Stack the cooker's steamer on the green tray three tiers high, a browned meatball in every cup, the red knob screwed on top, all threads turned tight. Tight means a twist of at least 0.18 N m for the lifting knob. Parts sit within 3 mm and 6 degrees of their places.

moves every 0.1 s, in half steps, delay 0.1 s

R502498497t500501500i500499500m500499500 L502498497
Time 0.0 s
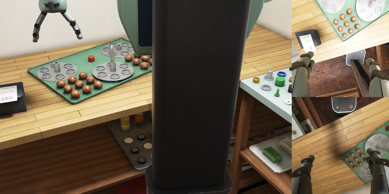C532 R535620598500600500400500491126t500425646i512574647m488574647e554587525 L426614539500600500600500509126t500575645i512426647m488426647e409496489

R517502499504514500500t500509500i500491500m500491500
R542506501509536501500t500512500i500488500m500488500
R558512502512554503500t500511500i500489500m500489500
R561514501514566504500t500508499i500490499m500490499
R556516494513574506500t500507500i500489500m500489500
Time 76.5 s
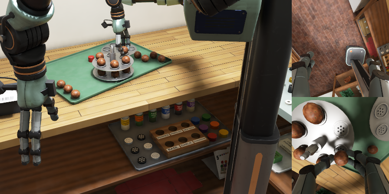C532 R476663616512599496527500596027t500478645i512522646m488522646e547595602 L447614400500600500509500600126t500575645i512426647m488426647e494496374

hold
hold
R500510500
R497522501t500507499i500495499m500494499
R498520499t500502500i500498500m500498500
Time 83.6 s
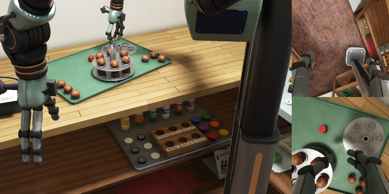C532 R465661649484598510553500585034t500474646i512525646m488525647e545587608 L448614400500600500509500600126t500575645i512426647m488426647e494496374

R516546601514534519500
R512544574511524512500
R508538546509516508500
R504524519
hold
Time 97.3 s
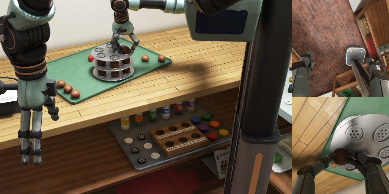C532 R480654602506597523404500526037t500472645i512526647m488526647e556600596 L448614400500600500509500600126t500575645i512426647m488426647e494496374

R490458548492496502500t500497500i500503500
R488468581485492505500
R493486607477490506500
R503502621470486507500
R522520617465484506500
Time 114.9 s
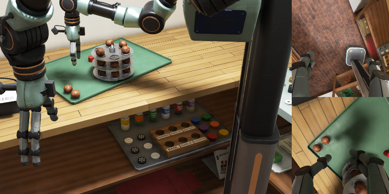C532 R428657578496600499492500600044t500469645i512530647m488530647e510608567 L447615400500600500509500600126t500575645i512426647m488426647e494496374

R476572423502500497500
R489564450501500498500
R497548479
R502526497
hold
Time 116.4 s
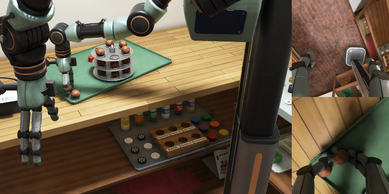C532 R422681564500600500492500600030t500476646i512523647m488522647e500605553 L448614400500600500509500600126t500575645i512426647m488426647e494496374

Rt500501499i500498498m500501499
Rt500504497i500496497m500499498
R503496502t500507496i500493496m500497497
R509474501i500494498
R521452501t500508498i500493498m500495499
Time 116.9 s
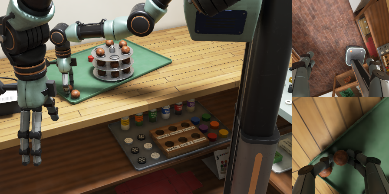C532 R423680564500600500492500600029t500476645i512523646m488522646e500605553 L447614400500600500509500600126t500575645i512426647m488426647e494496374

R543440504
R562434507
R581432514
R592432524
R596438536
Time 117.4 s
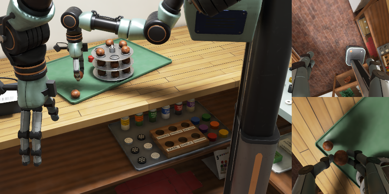C532 R439663567499600500492500600028t500477645i512523646m488522646e518615557 L448614400500600500509500600126t500575645i512426647m488426647e494496374

R597442546
R593446558
R589452569
R580464575
R570476579
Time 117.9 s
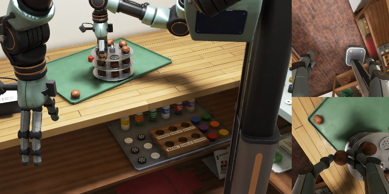C532 R462650582500600501492499600028t500477645i512523646m488522646e540611583 L448614400500600500509500600126t500575645i512426647m488426647e494496374

R550494563
R525512538
R511518516
hold
hold
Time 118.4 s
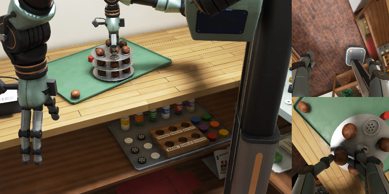C532 R469651591500600500492500600028t500477645i512523646m488522646e548602595 L448614400500600500509500600126t500575645i512426647m488426647e494496374

hold
R502500501
R502510501
R502518501t500505499i500494499m500497499
R502516501t500502500i500498500m500499500
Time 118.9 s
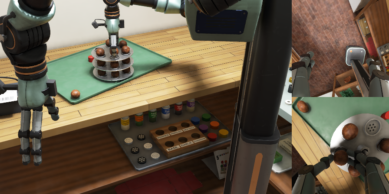C532 R469653591500600500492500600029t500477645i512523646m488522646e548603593 L448614400500600500509500600126t500575645i512426647m488426647e494496374

R500510500t500499500i500501500m500501500
Rt500498500i500502500m500502500
Rt500498500i500503500m500503500
hold
R503492499t500497500i500503500m500503500
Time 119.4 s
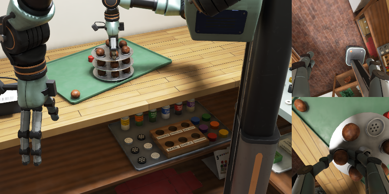C532 R469655591500600500492500600034t500474645i512525647m488524646e548604593 L448614400500600500509500600126t500575645i512426647m488426647e494496374

R501472498t500496500i500504500m500505500
R495454492t500496500
R479454477497504501500
R461464458496506500500
R439490436493508500500t500499500
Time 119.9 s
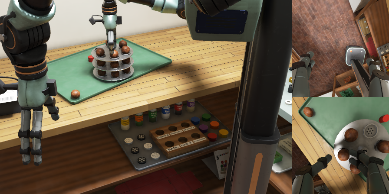C532 R466647588500600499494501600042t500470645i512529647m488529646e545604593 L448614400500600500509500600126t500575645i512426647m488426647e494496374

R421512420491510499500
R417532415491512499500
R418542416492512502500
R423552419492510502500
R431558427492510502500
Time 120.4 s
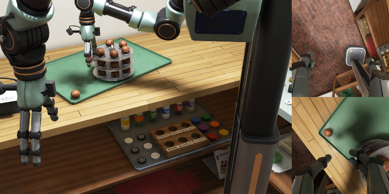C532 R443655565500600490504510599043t500469645i512530647m488529646e521614563 L447615400500600500509500600126t500575645i512426647m488426647e494496374

R439572436493508503500
R452576452496508502500
R472564473
R489546491
R500524500
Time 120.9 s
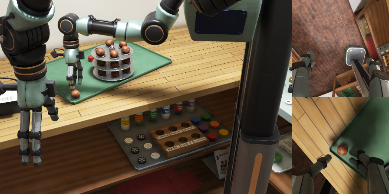C532 R432671554500599486509514599043t500469645i512530647m488529646e512612552 L447615400500600500509500600126t500575645i512426647m488426647e494496374

hold
hold
hold
hold
hold
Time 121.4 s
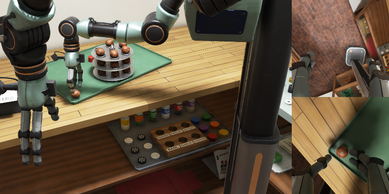C532 R432673554499599487509513599043t500469645i512530647m488529646e512612552 L448614400500600500509500600126t500575645i512426647m488426647e494496374

R501498503
R501498503
hold
hold
R502520501
R502538501i500499500
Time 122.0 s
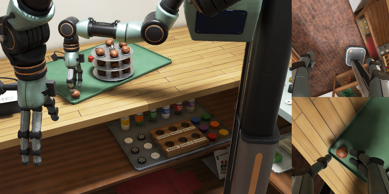C532 R431673554499599487509513599043t500469645i512530647m488529646e511612552 L448614400500600500509500600126t500575645i512426647m488426647e494496374

R504538500t500504500i500497500m500497500
R502524501499500502500t500503500
R504514500t500511500i500489500m500489500
R502504501t500512500i500488500m500489500
Rt500512500i500488500m500489500
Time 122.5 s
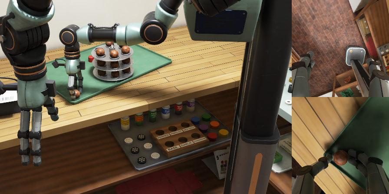C532 R431681554498599486509514599032t500475645i512524647m488524646e511612552 L448614400500600500509500600126t500575645i512426647m488426647e494496374

Rt500501499i500500499m500500499
Rt500504497i500498497m500498498
R503498502t500507496i500495497m500496497
R502474504
R500446514t500508498i500493499m500494499
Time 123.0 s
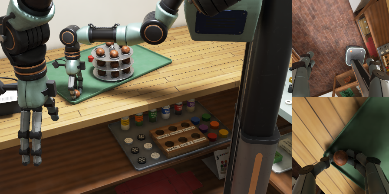C532 R431681554498599486509514599028t500477645i512523646m488523646e511612552 L448614400500600500509500600126t500575645i512426647m488426647e494496374

R497424541
R497416572
R502422597i500493498
R510432609
R523442612
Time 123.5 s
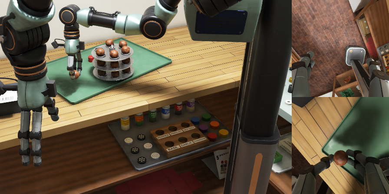C532 R431662571498599486509514599028t500477645i512522647m488522646e511608567 L448614400500600500509500600126t500575645i512426647m488426647e494496374

R533446614
R546452613
R556460612
R567472603
R568486587
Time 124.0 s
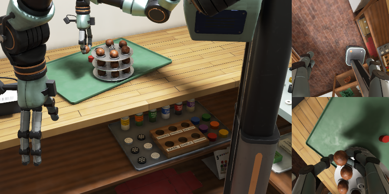C532 R440650598498599486509514599028t500477645i512522647m488522646e518602585 L448614400500600500509500600126t500575645i512426647m488426647e494496374

R551504557
R530518531
R512516508
R504506500
hold
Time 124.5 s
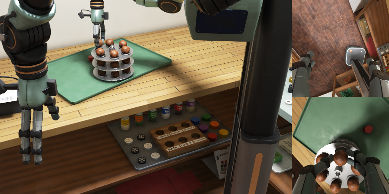C532 R450651611498599486509514599028t500477645i512522647m488522646e528598596 L448614400500600500509500600126t500575645i512426647m488426647e494496374

hold
hold
hold
hold
R504496498
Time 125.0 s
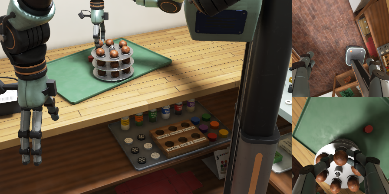C532 R451651611498599486509514599028t500477645i512522647m488522646e528598596 L448614400500600500509500600126t500575645i512426647m488426647e494496374

hold
hold
hold
R501510498
R498520499t500506499i500495499m500496499
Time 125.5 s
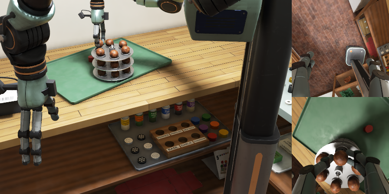C532 R451652611498599486509514599028t500477645i512522647m488522646e528598596 L448614400500600500509500600126t500575645i512426647m488426647e494496374

R498518499t500502500i500498500m500498500
R500508500t500499500i500501500m500501500
R503502499t500498500i500502500m500502500
Rt500497500i500503500m500504500
Ri500503500
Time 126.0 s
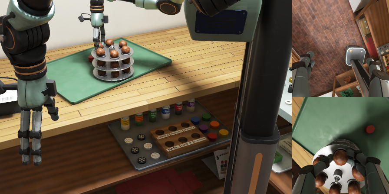C532 R450655611498599486509514599033t500474646i512525647m488525647e527599594 L448614400500600500509500600126t500575645i512426647m488426647e494496374

R501494498t500497500i500503500m500503500
R497476501501494498500i500503500m500502500
R488460504502484497500
R466462516509458494500m500501500
R448476526515432488500t500499500
R443492532520416487500
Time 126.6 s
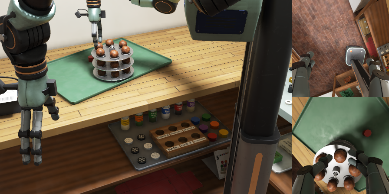C532 R447649613502599489495511599039t500472646i512528647m488527647e520597593 L448614400500600500509500600126t500575645i512426647m488426647e494496374

R452506541524408489500
R467520550526402493500
R484530558527402499500
R498546565527402503500
R509564568524408506500
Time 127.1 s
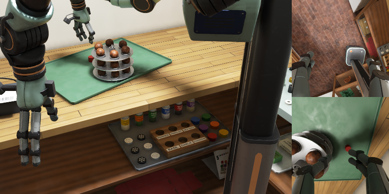C532 R435653627507598518418495557040t500471646i512528647m488528647e506595585 L447615400500600500510500600126t500575645i512426647m488426647e494496374

R515578555519432508500
R512582536512460508500
R508566517507480504500
R503540502
R503516499
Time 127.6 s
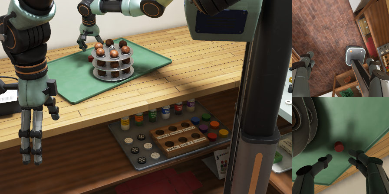C532 R437672638492595530402487516040t500471646i512528647m488528647e511598585 L448614400500600500509500600126t500575645i512426647m488426647e494496374

R504504498
hold
hold
R502518501t500501500i500499500m500499500
R502536501t500504500i500497500m500497500
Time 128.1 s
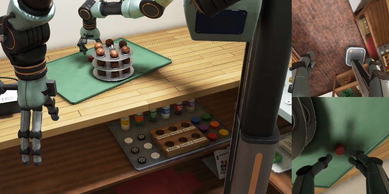C532 R437673637492595530402487516040t500471646i512528647m488528647e510598584 L448614400500600500509500600126t500575645i512426647m488426647e494496374

R501536498t500504499i500496499m500497499
R500524500t500503500i500496500m500497500
R503512499t500510500i500489500m500490500
Rt500502500i500499500m500499500
R506500499t500507498i500495499m500495499
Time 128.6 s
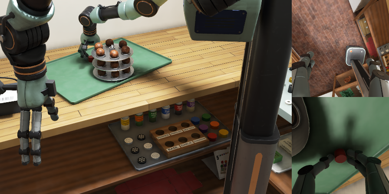C532 R437681638492595530402487516030t500476646i512523647m488524646e506596583 L447614400500600500509500600126t500575645i512426647m488426647e494496374

Rt500502499i500498499m500499499
Rt500507498i500494498m500495499
Rt500509498i500491498m500492499
Rt500511497i500490498m500491498
hold
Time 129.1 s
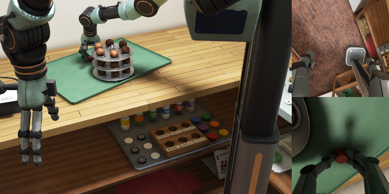C532 R437681638492595530402487516022t500480645i512520646m488520646e506596582 L448614400500600500509500600126t500575645i512426647m488426647e494496374

Rt500511496
Ri500491497
hold
R503494499t500511496
R503480499m500492497
R504460498t500512496
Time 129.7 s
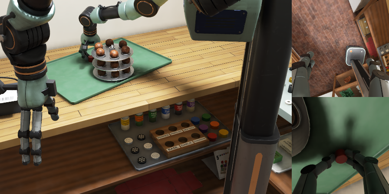C532 R437680638492595530402487516022t500480645i512519647m488519646e507597583 L448614400500600500509500600126t500575645i512426647m488426647e494496374

R507428497499494502500
R509404497500486500500
R516398489500466500500
R526408479498446499500
R533418471498428499500
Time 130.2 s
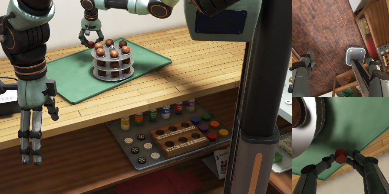C532 R439660636487595528401487499022t500480645i512519647m488519646e519600588 L448614400500600500509500600126t500575645i512426647m488426647e494496374

R539432466500412500500
R542450461500400500500
R544462457498394499500
R543472459497394501500
R542480461497394501500
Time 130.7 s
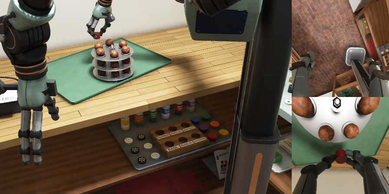C532 R450646624470595507443487419022t500480645i512519647m488519646e546588608 L448614400500600500509500600126t500575645i512426647m488426647e494496374

R541484460497394501500
R541486460499392502500
R539490461500396500500
R541494460500396500500
R537498462497402501500
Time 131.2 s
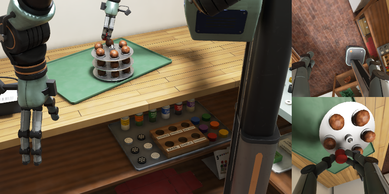C532 R459643614476595481524487404022t500480645i512519647m488519646e552577614 L448614400500600500509500600126t500575645i512426647m488426647e494496374

R532508466499416502500
R524512475500440500500
R513506487500470500500
R505500496500490500500
hold
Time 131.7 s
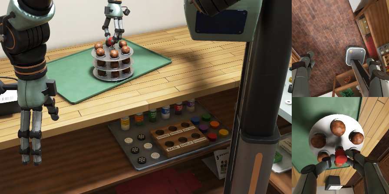C532 R465645607489595471571487431022t500480645i512519647m488519646e550581612 L448614400500600500509500600126t500575645i512426647m488426647e494496374

hold
hold
R504500500
R504504500
R503508499
R504508498
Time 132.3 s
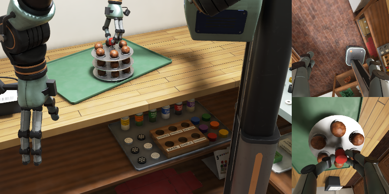C532 R465647608489595471571487431022t500480645i512519647m488519646e550582611 L448614400500600500509500600126t500575645i512426647m488426647e494496374

R504508498
R503508499
R503506499
hold
hold
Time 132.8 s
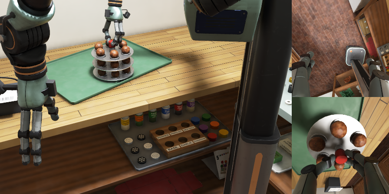C532 R465648608489595471571487431022t500480645i512519646m488520646e550584611 L448614400500600500509500600126t500575645i512426647m488426647e494496374

Rt500509497i500493498m500494498
Rt500503499i500498499m500498499
Rt500499500i500501500m500501500
Rt500498500i500502500m500502500
Rt500497500i500503500m500503500
Rt500496500i500504500m500504500
R501498498
Ri500503500m500501500
R501498498503500499500
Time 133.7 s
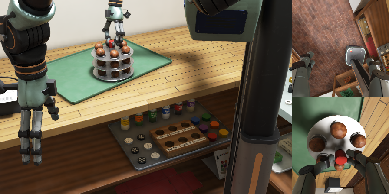C532 R466649608489595471571487431031t500476645i512523647m488524646e550584610 L448614400500600500509500600126t500575645i512426647m488426647e494496374

R500496496510500495500t500499500m500500501
R501496491520500491500
R499496490525500490500m500501500
R500496493528500490500
R500496496528500490500
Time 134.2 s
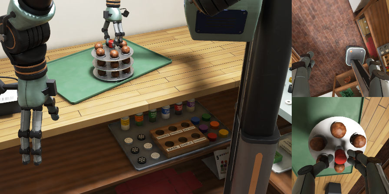C532 R465648607495599485570493429033t500474645i512525647m488525647e547590606 L448614400500600500509500600126t500575645i512426647m488426647e494496374

R501496498524498492500
R501498498515484495500
R503498499507470497500
R503498499503464499500
R503498499502462501500t500504500i500496500m500496500
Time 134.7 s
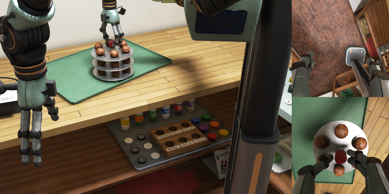C532 R465648607500600500577499437034t500474645i512525647m488525646e545595602 L448614400500600500509500600126t500575645i512426647m488426647e494496374

R503498499500462500500t500510500i500490500m500489500
R503498499500464500500t500504499i500497499m500498499
R501498498500478500500t500502500i500498500m500498500
Rt500504498i500498499m500498499
R503498499t500509498i500493499m500493499
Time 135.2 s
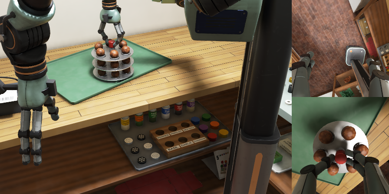C532 R465648607500600500593500463025t500478645i512520646m488521646e544595602 L448614400500600500509500600126t500575645i512426647m488426647e494496374

Rt500510497i500492498m500492498
R503498499500508500500
R503498499500548500500
R503498499500592500500t500509497
R503498499499614502500
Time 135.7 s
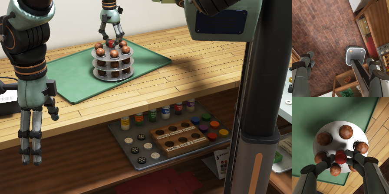C532 R465648607501600500582500442022t500480645i512519646m488519646e544595602 L448614400500600500509500600126t500575645i512426647m488426647e494496374

R504498500500618500500t500510497i500493498
R504498500500620500500t500511496i500492497m500492497
R503498499500620500500t500512495i500491497m500491497
R503498499500620500500t500513495i500490497
R504498498500620500500
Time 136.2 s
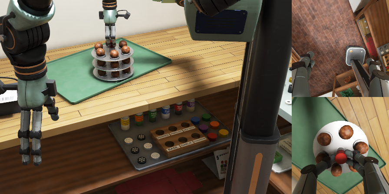C532 R465648607500600500487500401021t500480645i512519646m488519646e545595602 L448614400500600500509500600126t500575645i512426647m488426647e494496374

R504498498500618500500
R504498498500620500500
R504498498500622500500
R502498497500620500500
R501498498500618500500
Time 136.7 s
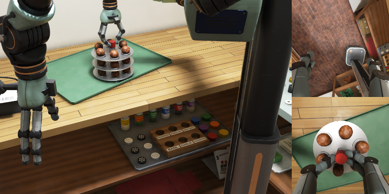C532 R466648607500600500403500475021t500480645i512518646m488519646e545594603 L448614400500600500509500600126t500575645i512426647m488426647e494496374

R501498498500620500500
R501498498500618500500
R501498498500620500500
R501498498500618500500
R501498498501620498500
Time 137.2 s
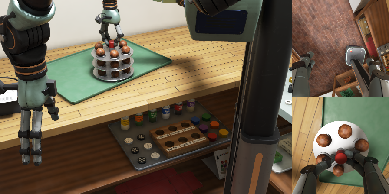C532 R466648606500600500425500567021t500480645i512518646m488519646e545595602 L448614400500600500509500600126t500575645i512426647m488426647e494496374

R501498498501622498500
R501498498500620500500
R503498499500618500500
R503498499500618500500
R502498501500620500500
